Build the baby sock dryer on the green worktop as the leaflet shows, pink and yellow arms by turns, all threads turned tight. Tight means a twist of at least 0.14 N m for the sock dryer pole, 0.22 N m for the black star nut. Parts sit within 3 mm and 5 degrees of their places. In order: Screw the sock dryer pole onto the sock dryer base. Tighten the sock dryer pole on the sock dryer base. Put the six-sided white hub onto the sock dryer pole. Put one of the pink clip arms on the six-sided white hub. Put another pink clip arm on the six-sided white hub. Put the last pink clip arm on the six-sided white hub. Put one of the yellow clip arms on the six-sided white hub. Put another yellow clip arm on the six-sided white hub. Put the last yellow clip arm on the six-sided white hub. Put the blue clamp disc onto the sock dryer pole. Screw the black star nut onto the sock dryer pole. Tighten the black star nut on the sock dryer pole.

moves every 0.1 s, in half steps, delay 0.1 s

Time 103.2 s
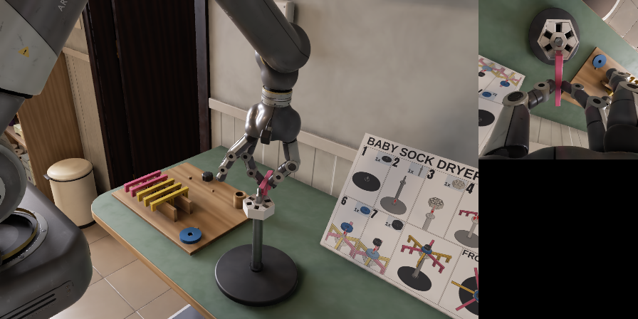C528 R514608437493600502405493529006t500484675i530596676m500513678r470602674e460478385

R501484496515502496500
R499486498517502495500
R498488499518500497500
R499490498516500498500
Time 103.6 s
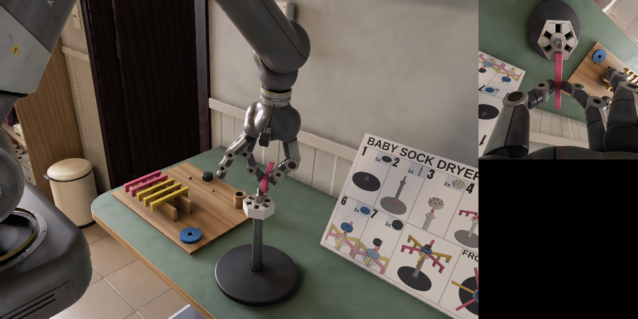C528 R514605437496599512405492529006t500484675i530596676m500513678r470602674e458474379

hold
hold
hold
hold
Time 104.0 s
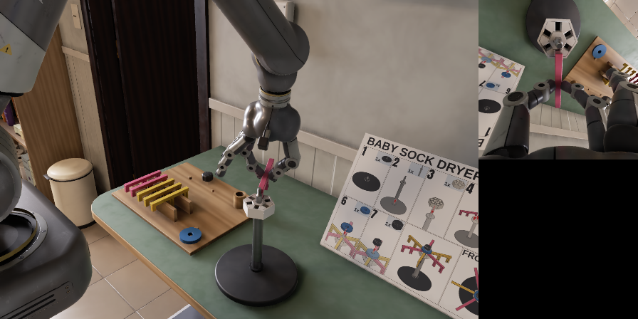C528 R514604437497598519405492529006t500484675i530596676m500513678r470602674e457473376

hold
R501502502496502499500
R503504503490502501500
R504504505490500501500
